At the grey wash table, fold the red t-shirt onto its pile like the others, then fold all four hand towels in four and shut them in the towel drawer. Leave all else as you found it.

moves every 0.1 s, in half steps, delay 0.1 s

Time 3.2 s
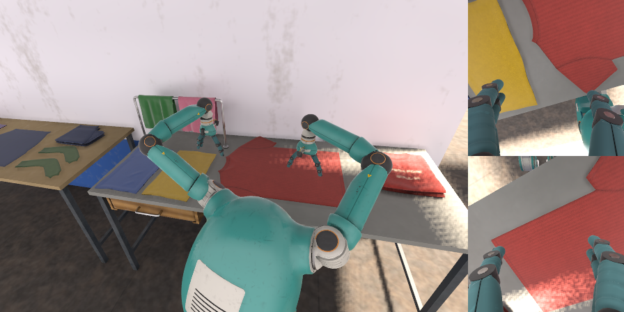C534 R576674480500600499419500559126t500425646i512574647m488574647e617628419 L465663513501600500581499441126t500575645i512426647m488426647e411623464

hold
B501498503
B502493509
B504487518
B507481527
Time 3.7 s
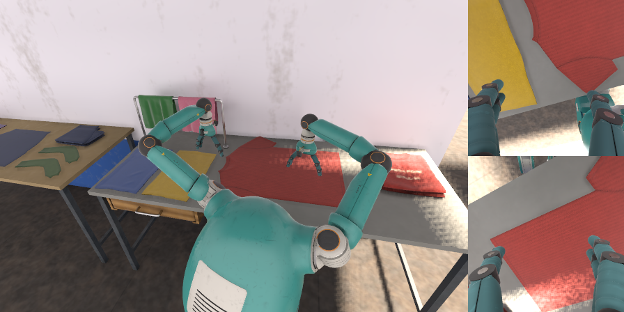C534 R576674481500600499417501555126t500425646i512574647m488574647e619628422 L463663510501600500583499445126t500575645i512426647m488426647e412623460

B510476535
B511472541
B512469545
B513467547
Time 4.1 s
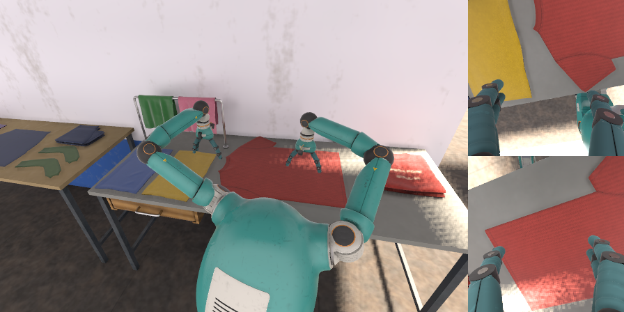C534 R576674486500600499411501546126t500425646i512574647m488574647e626628432 L461663502501600500589499454126t500575645i512426647m488426647e415623445

B513467548
B513467547
B512469545
B510473540
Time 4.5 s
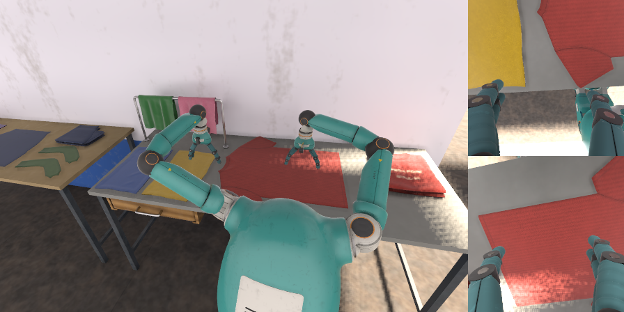C534 R575674491500600499405500532126t500425646i512574647m488574647e632628446 L459663490501600500595499467126t500575645i512426647m488426647e422623428

B509478533
B507483525
B504488518
B502494509
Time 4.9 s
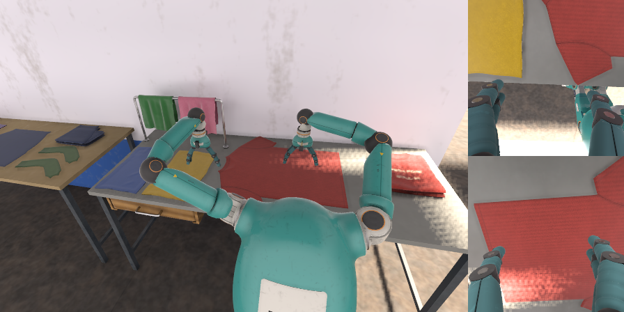C534 R574675495500600499403500525126t500425646i512574647m488574647e635628454 L459663484501600500597499475126t500575645i512426647m488426647e427623418

hold
hold
hold
hold
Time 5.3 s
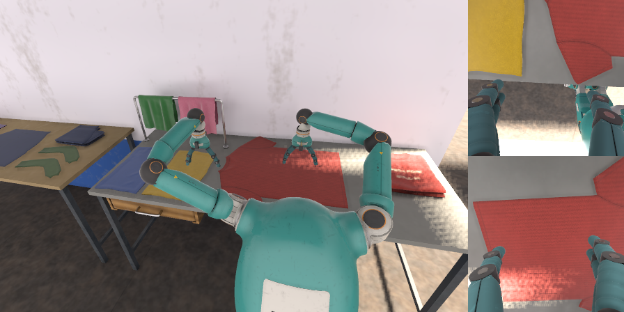C534 R574674495500600499403500524126t500425646i512574647m488574647e635628454 L458663484501600500597499476126t500575645i512426647m488426647e427623418

hold
R500494500e503510506 L500494500
R498480498e500520514 L500480498e498486498
R500464498e497516517 L500464498502500500500e496474501
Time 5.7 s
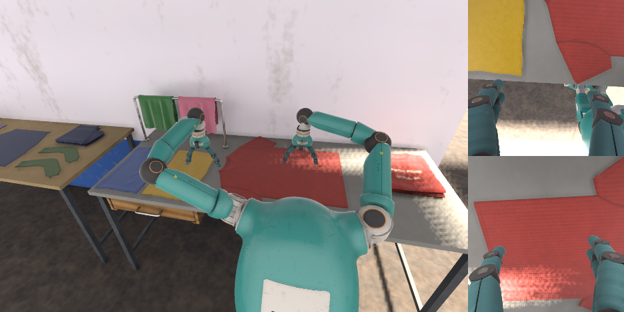C534 R574671494500600499403500524126t500425646i512574647m488574647e635630456 L459660483501600500597499476126t500575645i512426647m488426647e427622418

R500452498502500500500e492504514 L500452498e494466503
R500446500e490492510 L500448498e495462505
R500450500e489484506 L500452500e495462505
R500456500e488478502 L500456500e494462503
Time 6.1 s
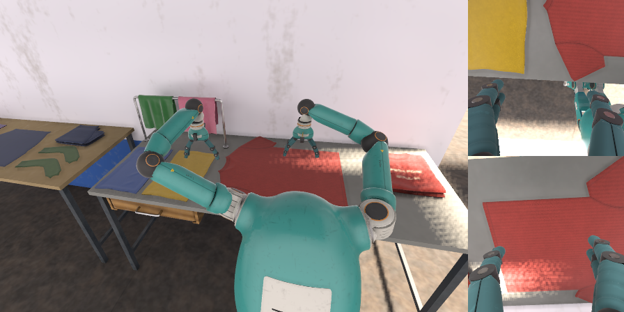C534 R574659494500600501403500524126t500425646i512574647m488574647e633628458 L458648483501600501597499476126t500575645i512426647m488426647e426614419

R500458500e490478500 L500458500e494464503
R500460498e490478500 L500460500e494464503
R500462500e487480498 L500462500e492464503
R500468502e487482498 L500466502e493464505
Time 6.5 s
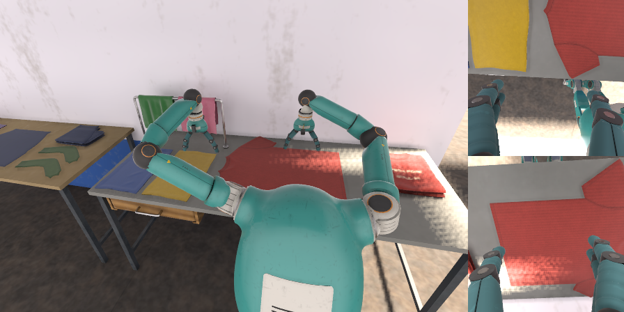C534 R574651494500600501403500524126t500425646i512574647m488574647e631623458 L458640483501600501597499476126t500575645i512426647m488426647e425606420

R500484502498500500500e491488495 L501480504e493468505
R500500502e494500499 L501496504498500500500e495484505
R500506502
R500504500
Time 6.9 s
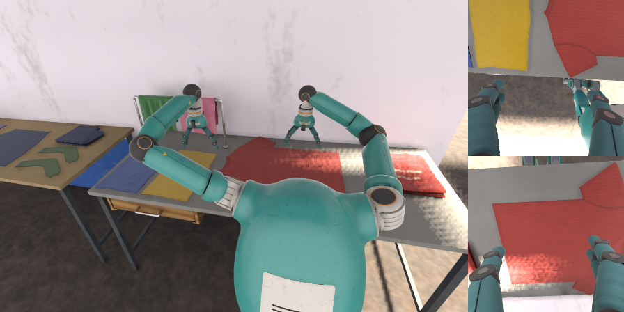C534 R574650495500600499403500524126t500425646i512574647m488574647e630623457 L459638484501600499597499476126t500575645i512426647m488426647e424602421

hold
R500496498500500500500
R500498500
L502506502500498500500
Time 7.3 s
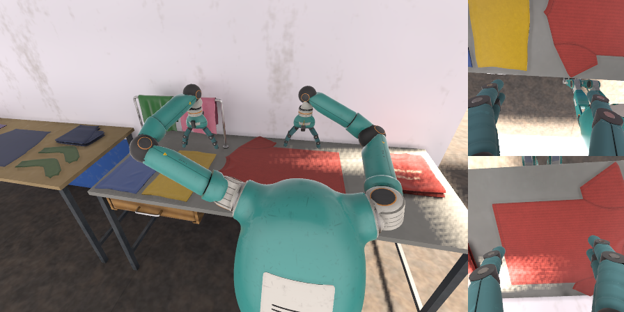C534 R574650495500600499403500524126t500425646i512574647m488574647e630623457 L459638484501600500597499476126t500575645i512426647m488426647e424602421

L509520505498494500500
L519538507496490503500e496516525
L530556507494486503500e492528538
L540572507492484503500e493534544
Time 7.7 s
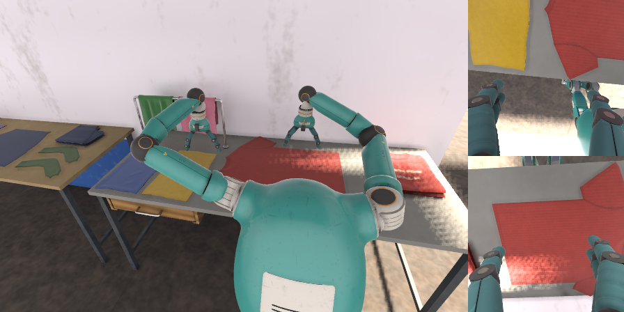C534 R574649495500600499403500524126t500425646i512574647m488574647e630623457 L463646485499600497599500483126t500575645i512426647m488426647e423605426

L551584501492480503500e495540552
L562592493492478503500e495548556
L569594486494478503500
L573594477496478501500
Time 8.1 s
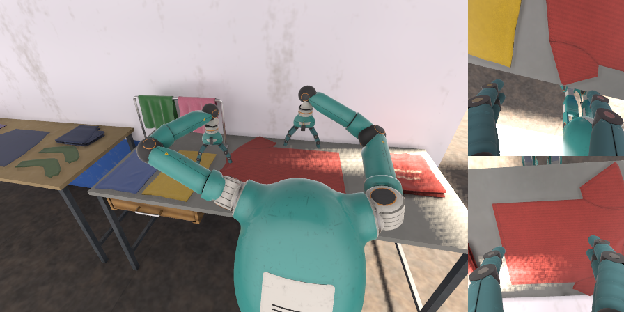C534 R574650495500600499403500524126t500425646i512574647m488574647e630623457 L478669482497599490600503501126t500575645i512426647m488426647e422616438

L574586469496480499500
L571576463496482499500
L566564460498482498500e512544543
L556552460499484496500e511536530
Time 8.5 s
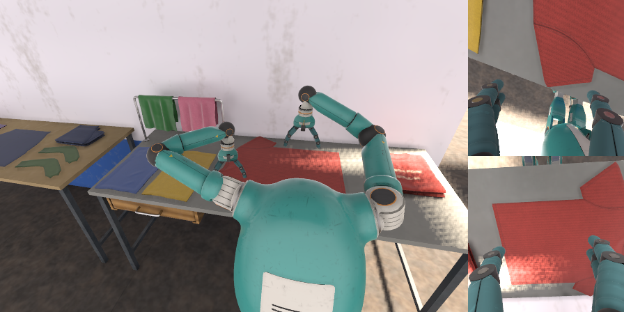C534 R574649495500600499403500524126t500425646i512574647m488574647e630623457 L492683475499599487599502513126t500575645i512426647m488426647e424628450

L545538466499488494500e512532524
L532526474497492496500e507526519
L518512485e506510511
L507506493e501502504
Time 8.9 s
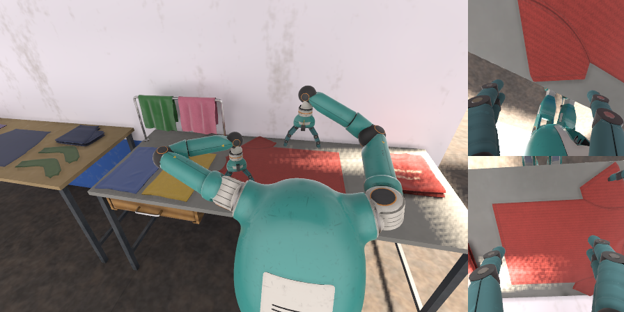C534 R574650495500600499403500524126t500425646i512574647m488574647e630623457 L499689469502599487598501519126t500575645i512426647m488426647e426634454

Le500500498
hold
hold
R502504500t500501500i500499500m500499500
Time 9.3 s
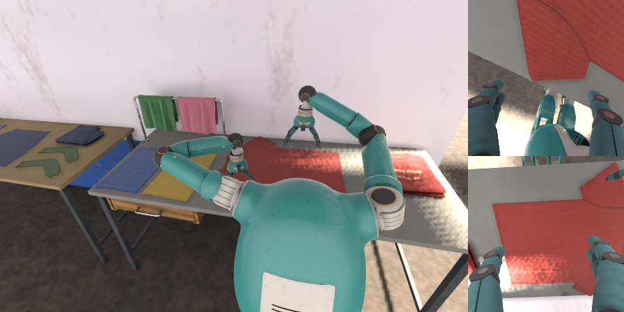C534 R574649495500600499403500524126t500425646i512574647m488574647e630623457 L499689469502599487598500519126t500575645i512426647m488426647e426634454

R506506497i500499500m500499500e510494496 Lt500499500i500501500m500501500
R509510494t500504501i500497501m500497501e517492493 L500502500t500496501i500503501m500503501
R512516490t500503500i500497500m500497500e523496492 L500504500t500497500i500503500m500503500
R518524487t500504501i500497501m500497501e532500488 L502508500t500495501i500504501m500504501
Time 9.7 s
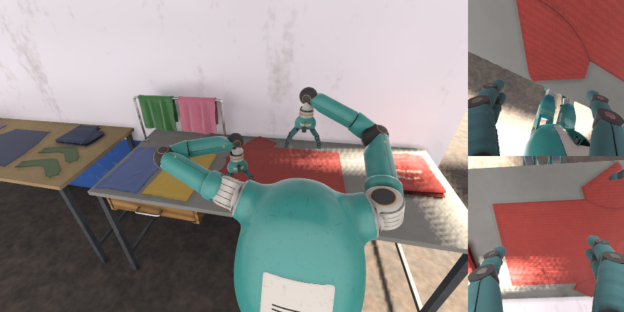C534 R576653493500600500403500524124t500429646i512570647m488570647e633622456 L499690469502599486598500519125t500572646i512429647m488429647e426634454

R524528484t500510503i500492502m500492502e540494483 L502510498t500488504i500509503m500509503
R527532483t500503499i500497499m500497499e543488478 L502510498t500497499i500504499m500504499
R531538480e545488476 L502512498i500502499m500502499
R535544478t500499498i500500498m500500498e548502475 L502514500t500502497i500500498m500500498
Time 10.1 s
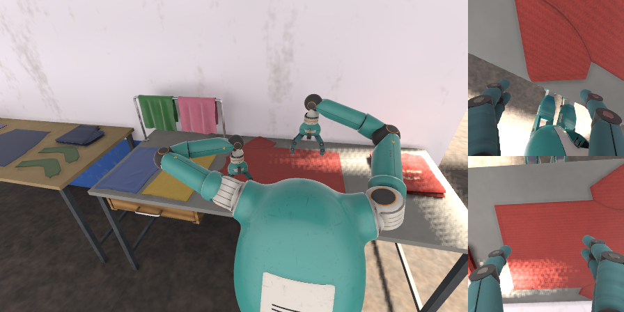C534 R582659489500600500403500524115t500434646i512566647m488566647e643620451 L500692468502599486598500519114t500566647i512435648m488435648e426635455

R536546475t500502499i500497499m500497499 L502514500t500498499i500502499m500502499
R536546475t500503500i500495500m500495500 L504512499t500496500i500504500m500504500
R535546478t500508500i500495500m500495500 L504514497t500492500i500508500m500508500
R535544478t500504500i500495500m500495500 L502514498500500498500t500496500i500504500m500504500
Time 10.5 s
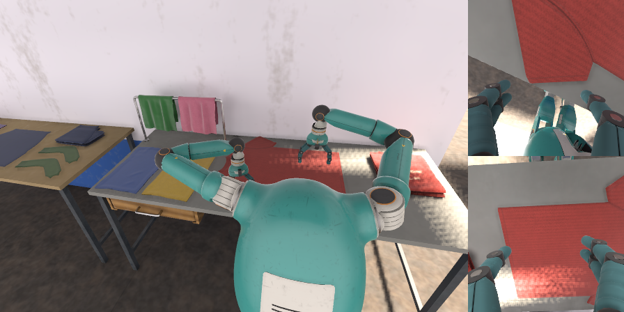C534 R590670484500600500403500524108t500437646i512562647m488562647e653625447 L500695468502599486598500519107t500563646i512438647m488438647e427637456

R536544475t500506500i500495500m500495500 L502514498t500494500i500507500m500507500
R536546475t500508500i500495500m500495500 L502514500500500500500t500493500
R534546476t500508500i500491500m500491500 L502514500t500492500i500508500m500508500
R535546478t500507500i500495500m500495500 L502514500t500492500i500504500m500504500
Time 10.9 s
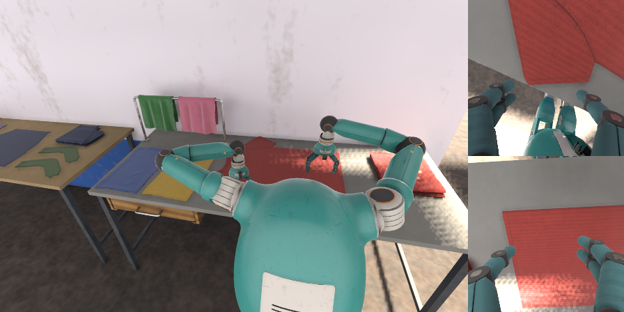C534 R599681478500600500403500524089t500447646i512553646m488553646e661630441 L501699468503599486598500519089t500553646i512447647m488447647e427639456

R537544477t500506500i500492500m500492500 L502514498t500493500i500507500m500507500
R537544477t500506500e533512468 L502514498t500494500
R534546476t500506500i500491500m500491500 L502512498t500494500i500508500m500508500
R534546476t500506500i500495500m500495500 L502512498t500494500i500505500m500505500
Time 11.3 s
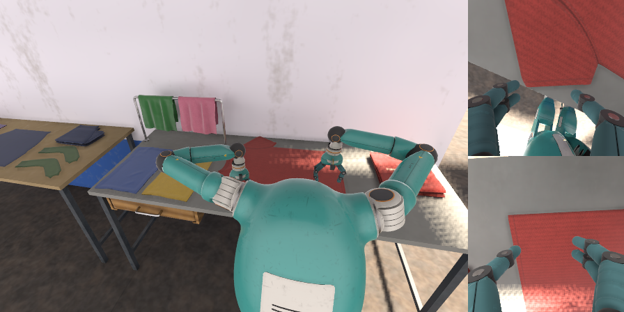C534 R606690473500600499403500524077t500453646i512547646m488547646e669634434 L501702467503599486598500519077t500547646i512453647m488452647e427641456

R535544478t500506500i500495500m500495500 L502514500t500494500i500508500m500508500
R535544478t500506500i500495500m500495500 L504514499t500494500i500505500m500505500
R535542478t500506500i500495500m500495500 L502512498t500494500i500505500m500505500
R529536481502500498500i500495500m500495500 L502512498i500505500m500505500
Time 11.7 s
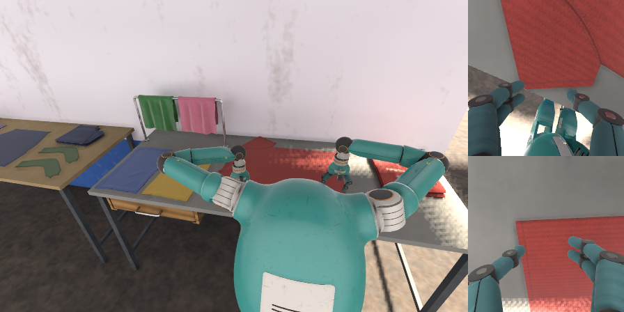C534 R614701468500600499403500524062t500461646i512540646m488540646e675638427 L502705467503599486598500519062t500539646i512460647m488460647e427643457

R524532484t500505500i500495500m500495500 L502510500t500495500i500505500m500505500
R518526487500500500500t500504500i500495500m500495500 L502508500i500505500m500505500
R516518489t500504500i500495500m500495500 L500506500t500498500i500502500m500502500
R511512492t500506499i500496500m500496500 L500504500t500493499i500506499m500506499
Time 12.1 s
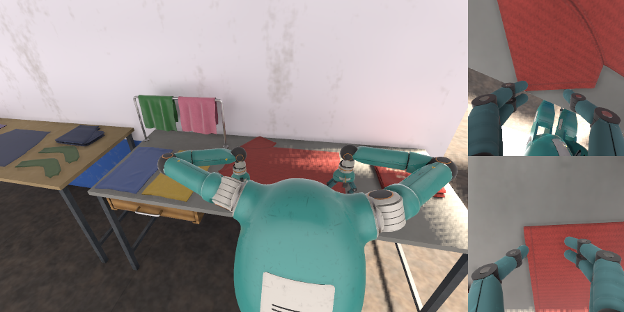C534 R618706465501600500403501524053t500465646i512535646m488535646e678640422 L502706467503599486598500519054t500535646i512464647m488464647e427644457

R506508497t500511498i500492499m500492499 Lt500499500i500503500m500503500
Rt500499500i500499500m500499500 Lt500495499i500504499m500504499
R502500500 Lt500502500i500500501m500500501
Rt500494501 Li500499500m500499500
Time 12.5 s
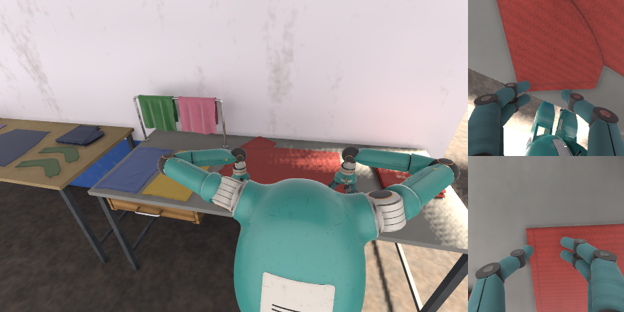C534 R619707465501600500403501524048t500467645i512532646m488532646e678640421 L502707467503599486598500519047t500532645i512468647m488468647e427644457

Rt500498500
R500502500
R500506500 L500504500
R498508500 L500510500
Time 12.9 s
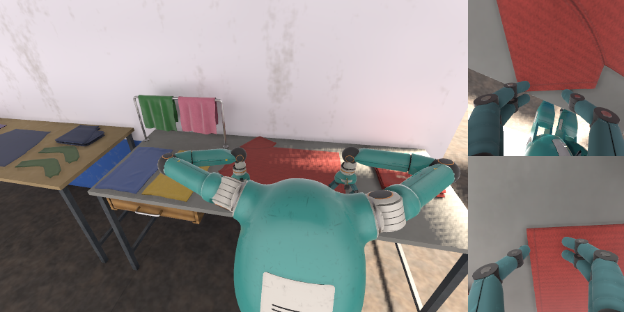C534 R619707465501600500403501524050t500466645i512533646m488533646e678640421 L502707467503599486598500519050t500534645i512467646m488467646e427644457

R498510500 L500512498
R500512498 L500512498
R500512498 L500512500
R500512498 L500510500
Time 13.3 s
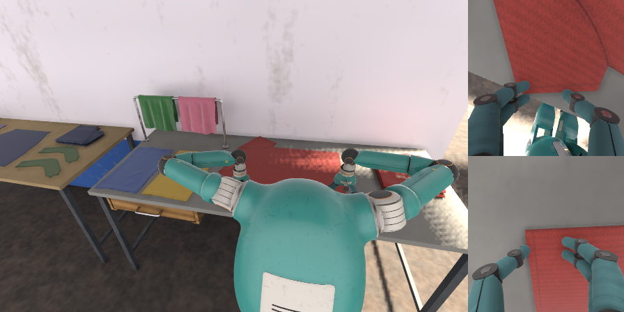C534 R618710464501600500403501524050t500466645i512533646m488533646e678642421 L502710467503599486598500519050t500534645i512467646m488467646e428646457

R500510500 L502510500
R500510500 L502512500
R500512500 L500512500
R498512498 L500510498
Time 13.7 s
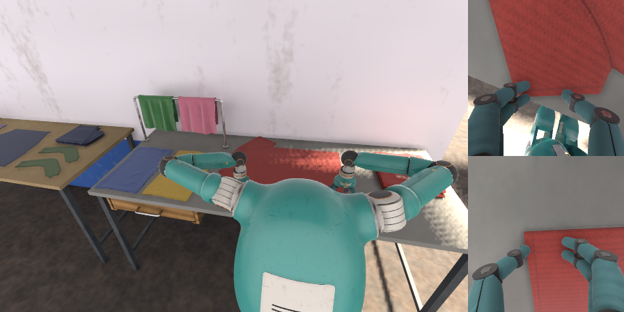C534 R619712464501600500403501524050t500466645i512533646m488533646e678643421 L502712467503599486598500519050t500534645i512467646m488467646e428647457

R498510498 L500510498
R500510500 L500510500
hold
hold
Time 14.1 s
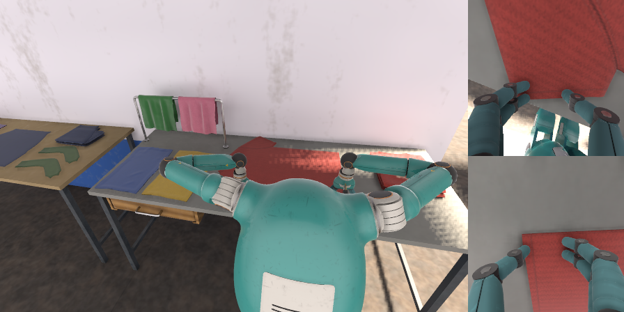C534 R618714464501600500403501524050t500466645i512533646m488533646e678644422 L502714467503599486598500519050t500534645i512467646m488467646e428648457

hold
L500500500
R500502500 L500502500
R500504500 L500506500
R500506500 L500506498
R500506500 L500504498
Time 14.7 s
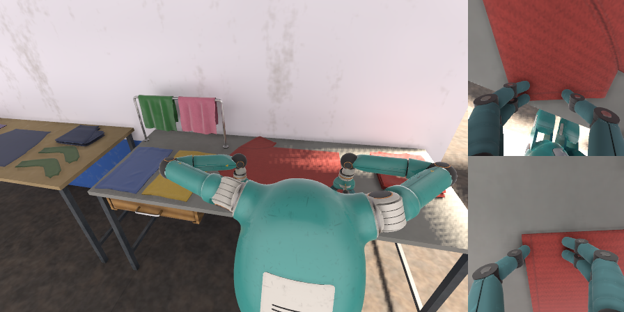C534 R618715464501600500403501524050t500466645i512533646m488533646e678644422 L502715466503599486598500519050t500534645i512467646m488467646e428649457

R500506500 L500504500
R500508500 L500506500
R500508500 L500506498
R500508500 Li500500501
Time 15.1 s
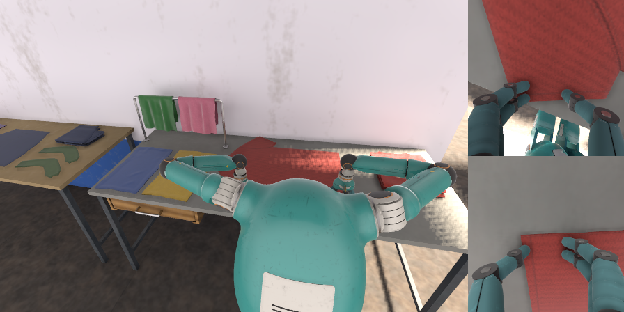C534 R618716464500600500403500524050t500466645i512533646m488533646e678645422 L502715466503599487598500519050t500534645i512467646m488467646e428649457

L502506500i500500501
hold
hold
Ri500501501
Rm500501501 L502506500502500502500
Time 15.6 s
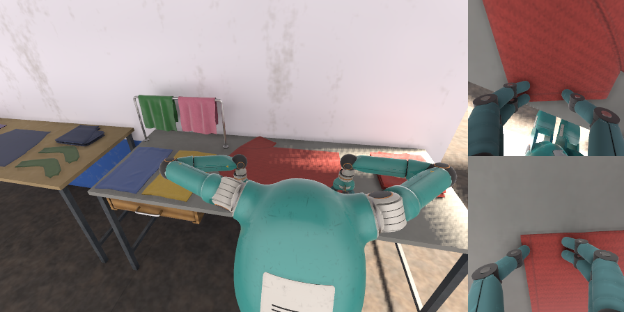C534 R618716464500600500403500524050t500466645i512532646m488532646e678645422 L502715466502599487598500519050t500534645i512467646m488467646e428650457

R500506500 L502506500505500503500
L502504500507500503500i500500502
Rt500501500i500499500m500499500 L500504500507500503500i500500501
R500504500t500506499i500495499m500495499 Lt500494499i500505499m500505499
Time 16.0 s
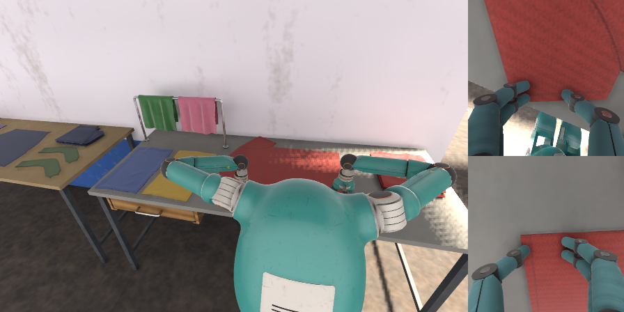C534 R618716464500600500403500524049t500466645i512532647m488532647e678645422 L502715466500600491598502519049t500533645i512467647m488467646e429651458

R498504500t500513497i500491498m500491498 L500506500t500487498i500510498m500510499
R496506501t500520495i500485497m500485497 Lt500479494i500516496m500516496
R496504501t500522493i500482496m500482496 Lt500477492i500519495m500519495
R496504501t500516496m500485497 Lt500483495i500515497m500515497
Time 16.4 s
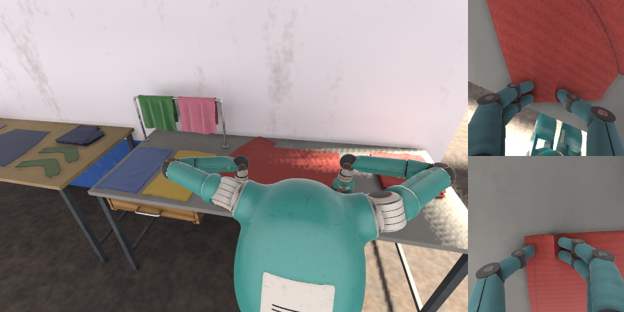C534 R617716465500600500403500524024t500481642i512522644m488522644e677645422 L502716466499600492598502519023t500518642i512478644m488478644e429651458

R496504501t500506499i500492499m500491499 L500502500t500495500i500507500m500507500
R496504501t500484507i500511504m500510504 L500502500t500502504i500501502m500501502
R496504501t500485507i500510505 L500504500t500505504i500498502m500498502
R496506501t500488505i500510504m500514505 L500506500t500507504i500496502m500496502
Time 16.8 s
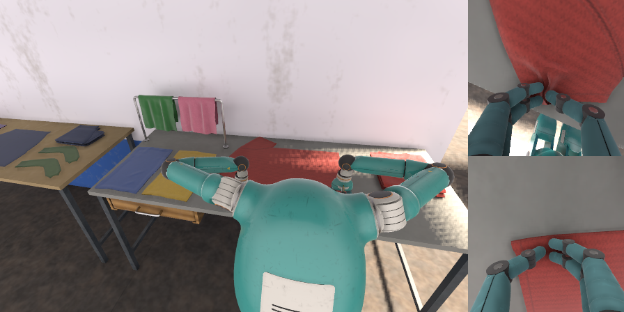C534 R616716465500600500403500524014t500484643i512516644m488515644e677646423 L502716466499600492598502519005t500510641i512488643m488487644e429651458

R496508501m500510504 Lt500509503i500493503m500494502
Rt500492503i500508503m500510504 Lt500511504i500492504m500493503
R496508501t500496502i500505502m500506502 Lt500509504i500493504m500496502
R496508501t500501500i500501501m500501501 Lt500508504i500493504m500497502
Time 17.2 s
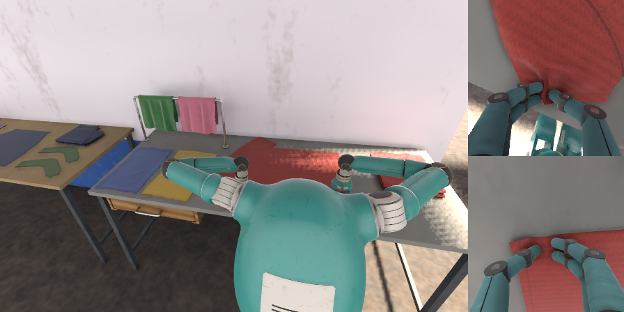C534 R616716465500600500403500524016t500483644i512516645m488516645e676646424 L503716466500600492598502519014t500516643i512486645m488482646e429651458

R494506501t500506499i500496500m500497500 L500506500t500505502i500496502
Rt500512496i500491498m500492498 Lt500497500i500502500m500505499
R496504501t500518492i500487496m500487496 L498506500t500490496i500508497m500511496
R496504501t500516493i500488496m500488496 Lt500482492i500513495m500516493
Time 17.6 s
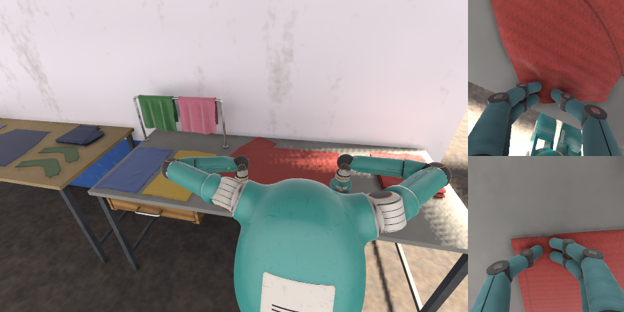C534 R615716465500600500403500524000t500494640i512509643m488509643e676646425 L502716466500600492598502519010t500513643i512487645m488486645e429651458

R496504503i500490496m500491497 L500504500t500480490i500516494m500517493
R496502501t500507498i500494499m500492498 Lt500486494
R496504501t500509496i500493498m500490497 L500502500t500488494i500512496m500511496
R496506501 L500504500t500489495m500511496
